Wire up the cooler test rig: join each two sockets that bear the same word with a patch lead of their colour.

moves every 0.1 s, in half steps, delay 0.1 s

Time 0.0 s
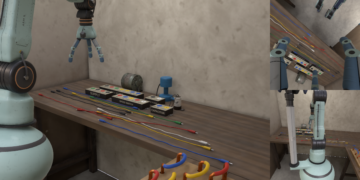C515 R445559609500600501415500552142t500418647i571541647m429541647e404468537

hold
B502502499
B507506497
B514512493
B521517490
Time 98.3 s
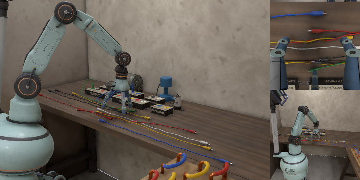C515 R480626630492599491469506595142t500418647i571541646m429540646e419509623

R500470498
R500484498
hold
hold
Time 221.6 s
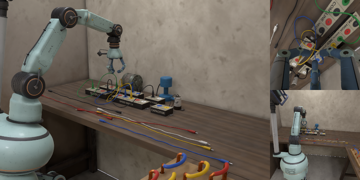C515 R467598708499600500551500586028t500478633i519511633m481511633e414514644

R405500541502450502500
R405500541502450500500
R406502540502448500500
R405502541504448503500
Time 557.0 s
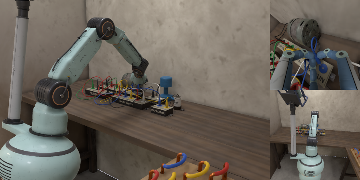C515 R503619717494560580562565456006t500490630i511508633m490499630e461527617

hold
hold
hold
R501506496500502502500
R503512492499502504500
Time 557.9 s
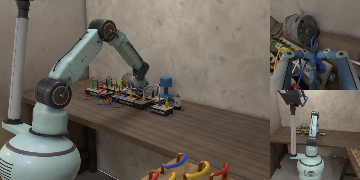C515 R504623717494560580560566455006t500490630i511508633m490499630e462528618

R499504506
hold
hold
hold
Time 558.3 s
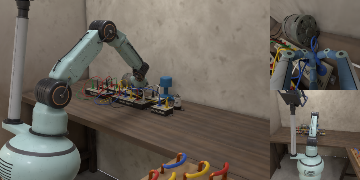C515 R504623718494560580560566455006t500490630i511508633m490498630e463529619

hold
R501500496
R501500490
R499502490
R499502492
R501502494
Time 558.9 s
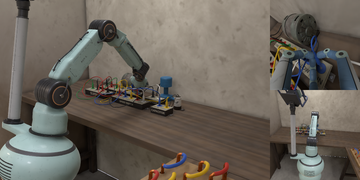C515 R504623716494560580560566454006t500490630i511508633m490498630e463529618

R501502494
R501504494
R501506496
R499502496
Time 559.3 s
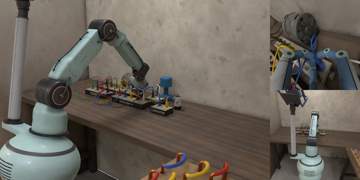C515 R504624715494560580560566454006t500490630i511508633m490498630e463528618

R499500490498502498500
R500498486497504495500
R498498486497504495500
R498500484496504497500
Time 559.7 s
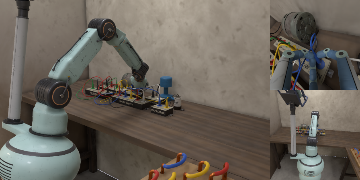C515 R504623714496561579560564453006t500490630i511507633m491498630e462527617

R500500484496504497500
R500502484496504497500
R500502486496504499500
R500502488
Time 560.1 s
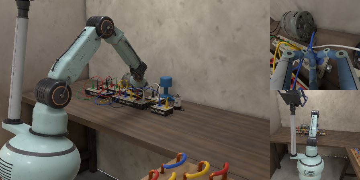C515 R504623710500563578560562450006t500490630i511508633m491497630e460524615

R499504492498502500500
Rt500506496m512501493
hold
hold
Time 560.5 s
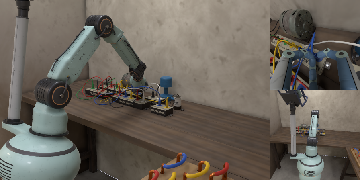C515 R504623709501564577560561448006t500490630i511508633m491497630e459523614

R500506500i485490489
R500508500
R500510500
R500508500
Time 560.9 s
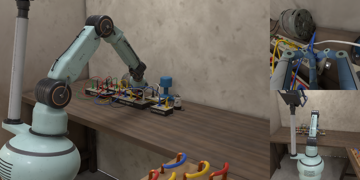C515 R504624709501564577560561448006t500490630i511508633m491497630e460523615

R500510500
R500510500
hold
hold
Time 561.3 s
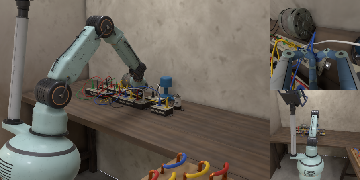C515 R504624709501564577560561448006t500489630i511508633m491497630e460524615

Rt500506497i487491490m508499494
R498504500496500501500t500501499i493495494m502502498
R498502502481502503500t500496502i501499499m495506502
R497500504469504504500t500495502i503501499m493508503
R499496504463506503500t500495502i503502500m493508503
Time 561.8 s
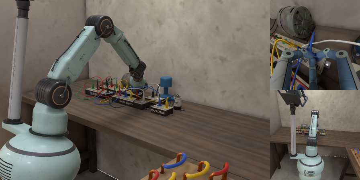C515 R504624709501568573559559444008t500487631i512507633m490498630e459523615

R502492502459506502500i503501500m497510502
R504490503455506504500t500498501m499509501
R504492503447508505500i501500500m500507501
R506492501445510505500t500499501i499500500
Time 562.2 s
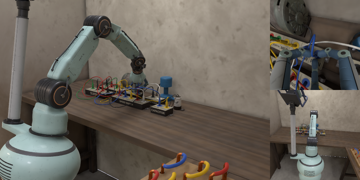C515 R504623709501586551555542428019t500483633i515508632m485510633e457524618

R506492501445510503500i499500500m500501500
R504496501451508501500t500501500m500499500
R502498500457508502500m501496499
R500500500469506502500
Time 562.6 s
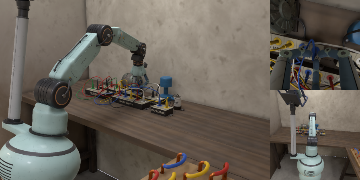C515 R505622709501599514550512414020t500482633i514508632m485513633e458536629

R500500500486502502500
Rm501498500
R500500500500500500500
hold
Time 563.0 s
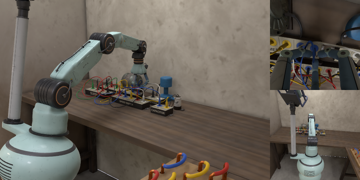C515 R505622708500600500547500412017t500483633i514508632m486509632e460545635

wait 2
R498500502t500505499i496497500m504497500
R497502506
Rt500505500i496497500m504498500
Rt500502499i497498498m504498498
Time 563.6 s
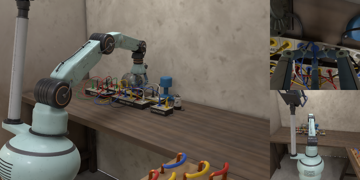C515 R504622709500600500547500412009t500488632i511506633m489506633e459546635

Rt500507495i490494492m511494492
R500500500t500512491i484491487m516491486
R500504500t500508495i489494492m511494491
R500510502t500506497i491496495m509495494
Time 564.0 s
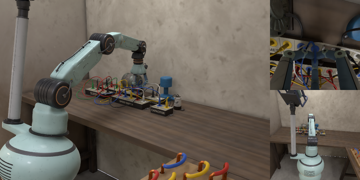C515 R504622709500600500547500412003t500490631i509504631m492505631e459546635

R500516500
R500522500t500506496i491495494m509495493
R500524500t500506497i491495494m509495494
R500526502i492495494
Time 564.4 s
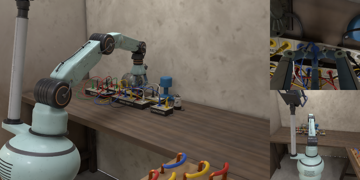C515 R504624709500600500547500412003t500490631i509505631m492505631e459546636

R500526502t500505497m508495495
R500532502m509495494
Rt500507496i489494493m511494493
Rt500510495i486492491m514492491
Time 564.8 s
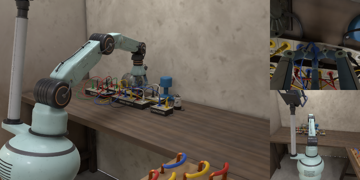C515 R504624709501600501547501412004t500490630i509505630m491505630e460546636

Rt500513492i482490486m518490486
Rm519489486
Ri482489486
R502516500m518489486
R502506500
R500500502
R500496502t500511492i484491487m516491487
Rt500509493i486492489m514492489
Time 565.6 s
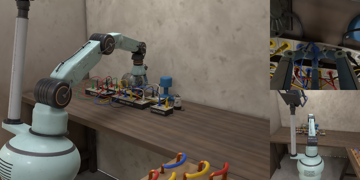C515 R504624709500600500547500412003t500491631i509505632m491505632e459546636

Rt500507495i489494492m511493492
Rt500505497i492495494m509495494
Rt500504498i494496496m507496496
Rt500503498i495497496m506497496
Rt500498499i500500498m501500498
Rt500489501i509505500m491505500
Rt500483502i515508500m485509500
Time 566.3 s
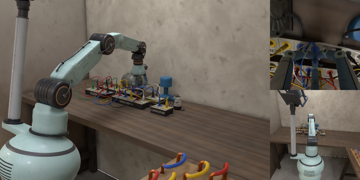C515 R504624709500600500547500412004t500490632i509505632m492505632e459546636

Rt500485501i514508501m486508501
hold
hold
hold
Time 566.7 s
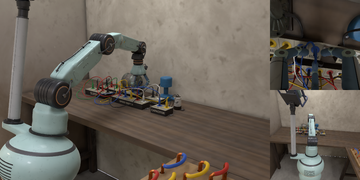C515 R504624709500600500547500412037t500473633i523513632m477513633e459546636

hold
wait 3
R500498500
R500492500
R500484500
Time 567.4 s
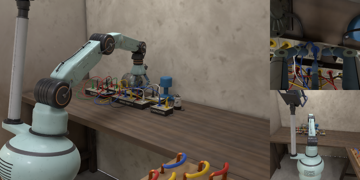C515 R504623709500600500547500412040t500472633i524514632m476514633e459546636

R500470500
R500458500
R498448498
R495442493
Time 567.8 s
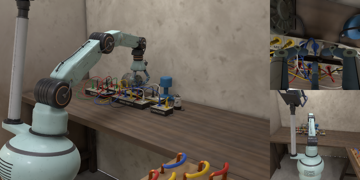C515 R504616709500600500547500412040t500472633i524514632m476514633e459545635

R491438489
R488440486
R486448486
R486458484
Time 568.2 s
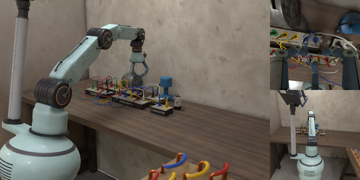C515 R502603707500600501547500412040t500472633i524514632m476514633e457539632

R490474486
R491486491
hold
hold
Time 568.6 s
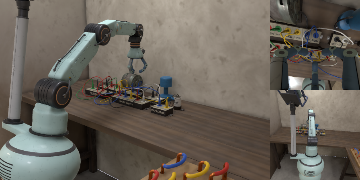C515 R500597704500600500547500412040t500472633i524514632m476514633e455534629

hold
R492480487t500494503i510506509m490506508
R483460473t500489510i511506511m488507511
R473446460t500486512i511506510m489506510
R467442449
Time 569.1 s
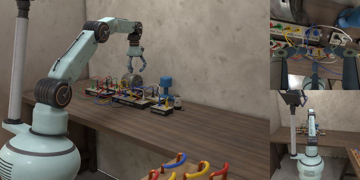C515 R498593701500600500547500412055t500466637i532518640m468518640e453529626

R460446438
R455454429
R450466424i500500501
R448476422
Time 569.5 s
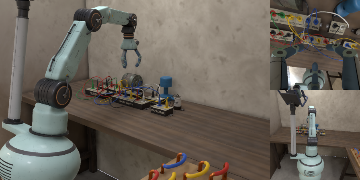C515 R490582688500600501547500412070t500457646i537521645m463521645e445514613

R448484420
R448486420
R450488422
R450488422
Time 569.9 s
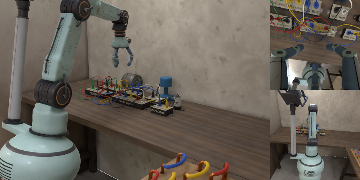C515 R479578671500600501547501412070t500457646i537521646m463521645e435503596

R455490431
R464492442
R472492454
R480494467
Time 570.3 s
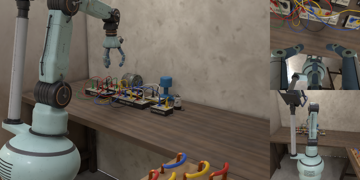C515 R469576655500600501547501412070t500457646i537521646m463521645e426497580

R488498482
hold
hold
hold
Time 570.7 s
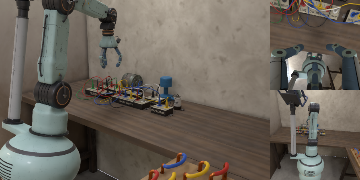C515 R466575651500600500547500412070t500457646i537521646m463521645e424496576

hold
hold
hold
hold
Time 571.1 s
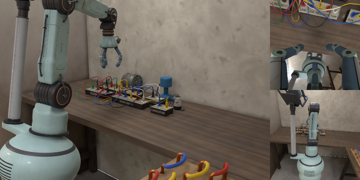C515 R466575651500600500547500412070t500457646i537521646m463521645e424496576

hold
hold
hold
hold
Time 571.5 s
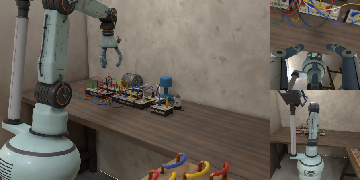C515 R466575651500600500547500412070t500457646i537521646m463521645e424496576

done
